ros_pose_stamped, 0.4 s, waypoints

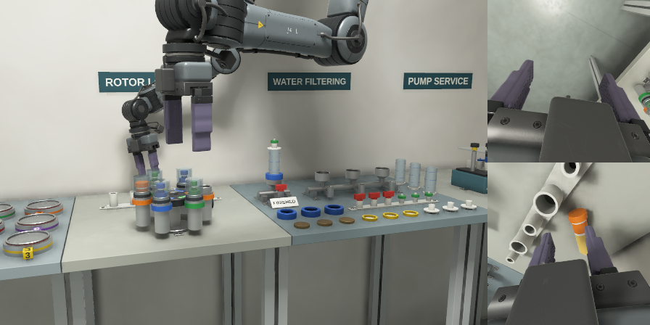R 303 -452 100, -14 11 -98, 54 -83 -17, 44. L 505 294 301, 0 0 -100, 0 -100 0, 94. Base. Camera 813 961 394, -52 -83 -18, -85 53 0
right_pose: {position: {x: 0.3030, y: -0.4516, z: 0.0999}, orientation: {x: -0.954, y: -0.286, z: 0.050, w: 0.072}}
right_gripper: {position: 0.0444}
left_pose: {position: {x: 0.5048, y: 0.2938, z: 0.3008}, orientation: {x: 1.000, y: 0.000, z: 0.000, w: 0.000}}
left_gripper: {position: 0.0940}
base: {forward: 0.0000, left: 0.0000, turn_left: 0.000}

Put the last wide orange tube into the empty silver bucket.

right_pose: {position: {x: 0.3035, y: -0.4555, z: 0.0303}, orientation: {x: -0.942, y: -0.322, z: 0.054, w: 0.075}}
left_pose: {position: {x: 0.5049, y: 0.2944, z: 0.3008}, orientation: {x: 1.000, y: 0.000, z: 0.000, w: 0.000}}
base: {forward: 0.0000, left: 0.0002, turn_left: 0.000}
